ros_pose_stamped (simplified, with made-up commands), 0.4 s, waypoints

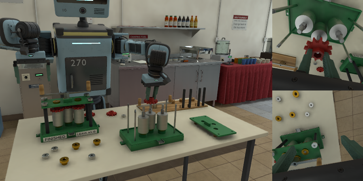R 442 -303 327, 0 1 -100, -1 -100 -1, 110. L 557 218 222, -27 1 -96, -2 -100 0, 27. Base. Camera 1473 -272 540, -88 39 -27, 40 91 1
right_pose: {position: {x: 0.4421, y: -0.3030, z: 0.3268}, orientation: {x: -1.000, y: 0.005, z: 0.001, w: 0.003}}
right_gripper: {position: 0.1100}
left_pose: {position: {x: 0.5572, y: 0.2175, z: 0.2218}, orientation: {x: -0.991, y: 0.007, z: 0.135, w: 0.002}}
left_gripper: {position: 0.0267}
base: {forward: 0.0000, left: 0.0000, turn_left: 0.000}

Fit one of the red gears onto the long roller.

right_pose: {position: {x: 0.4420, y: -0.3029, z: 0.3269}, orientation: {x: -1.000, y: 0.005, z: 0.001, w: 0.003}}
left_pose: {position: {x: 0.5574, y: 0.2181, z: 0.1892}, orientation: {x: -0.991, y: 0.008, z: 0.135, w: 0.002}}
left_gripper: {position: 0.0013}
base: {forward: -0.0001, left: 0.0001, turn_left: 0.000}
